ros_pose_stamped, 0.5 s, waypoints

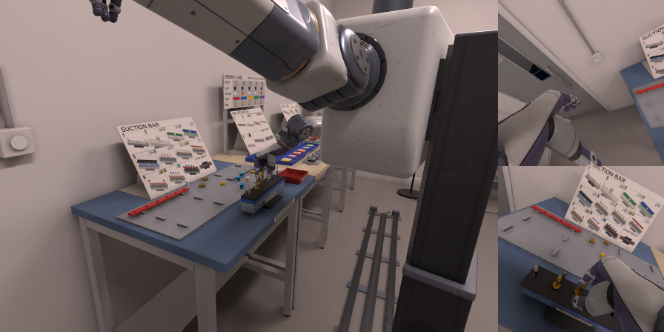R 432 -109 942, -5 24 -97, 98 19 0, 3, tips 15 35 125, 16 61 126, 7 45 62, -10 43 56, -22 42 51. L 353 353 1378, 0 0 -100, -88 -48 0, 96, tips 15 12 123, 21 -106 124, 4 -106 125, -13 -107 122, -28 -104 102. Base. Camera -115 624 1257, 62 -74 -28, -77 -64 1
right_pose: {position: {x: 0.4320, y: -0.1088, z: 0.9425}, orientation: {x: -0.631, y: -0.766, z: -0.078, w: 0.097}}
right_gripper: {position: 0.0032}
right_thumb: {thumb_x: 0.0154, thumb_y: 0.0346, thumb_z: 0.1248}
right_index: {index_x: 0.0158, index_y: 0.0607, index_z: 0.1256}
right_middle: {middle_x: 0.0068, middle_y: 0.0451, middle_z: 0.0622}
right_ring: {ring_x: -0.0104, ring_y: 0.0426, ring_z: 0.0556}
right_little: {little_x: -0.0221, little_y: 0.0421, little_z: 0.0510}
left_pose: {position: {x: 0.3530, y: 0.3531, z: 1.3780}, orientation: {x: 0.860, y: -0.510, z: 0.002, w: 0.000}}
left_gripper: {position: 0.0960}
left_thumb: {thumb_x: 0.0150, thumb_y: 0.0120, thumb_z: 0.1231}
left_index: {index_x: 0.0211, index_y: -0.1057, index_z: 0.1242}
left_middle: {middle_x: 0.0040, middle_y: -0.1062, middle_z: 0.1253}
left_ring: {ring_x: -0.0125, ring_y: -0.1069, ring_z: 0.1215}
left_little: {little_x: -0.0281, little_y: -0.1044, little_z: 0.1022}
base: {forward: 0.0000, left: 0.0000, turn_left: 0.000}

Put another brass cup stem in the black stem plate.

right_pose: {position: {x: 0.4330, y: -0.1089, z: 0.9290}, orientation: {x: -0.632, y: -0.766, z: -0.073, w: 0.094}}
right_gripper: {position: 0.0000}
right_thumb: {thumb_x: 0.0161, thumb_y: 0.0441, thumb_z: 0.1217}
right_index: {index_x: 0.0175, index_y: 0.0503, index_z: 0.1224}
right_ring: {ring_x: -0.0102, ring_y: 0.0424, ring_z: 0.0556}
right_little: {little_x: -0.0217, little_y: 0.0422, little_z: 0.0511}
left_pose: {position: {x: 0.3534, y: 0.3531, z: 1.3779}, orientation: {x: 0.860, y: -0.510, z: 0.001, w: 0.000}}
